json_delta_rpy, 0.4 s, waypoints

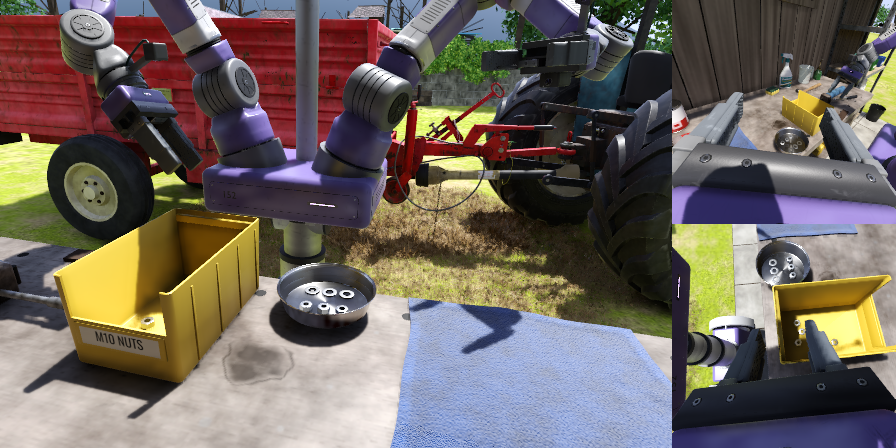R 371 -77 207, 8 67 -73, 99 3 14, 50. L 240 403 370, 72 -69 -7, -70 -71 -9, 94. Camera 910 291 355, -91 -20 -37, -23 97 3

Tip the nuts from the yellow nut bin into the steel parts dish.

{"right": {"position": {"x": -5.4, "y": 18.1, "z": -40.2}, "rotation": {"roll": -15.3, "pitch": 5.3, "yaw": -3.7}}, "left": {"position": {"x": 0.1, "y": 0.1, "z": -0.1}}}
